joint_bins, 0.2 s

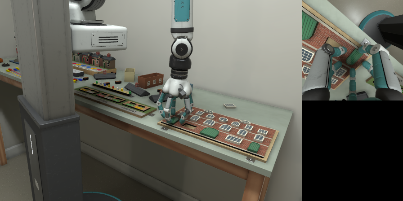R joints 49 41 133 -2 6 -136, 280 -259 885, -1 0 -100, 1 100 0, 59, tips 0 -38 147, 36 -12 147, 22 30 147, -22 31 146, -37 -12 146. Torso joints 829. Base. Camera -315 -819 1244, 61 71 -35, 77 -63 6

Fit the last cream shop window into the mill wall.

115 124 118 131 141 138 97 128 128 128 128 128 128 128 128 128 128 128 128 129 128 128 128 128 128 128
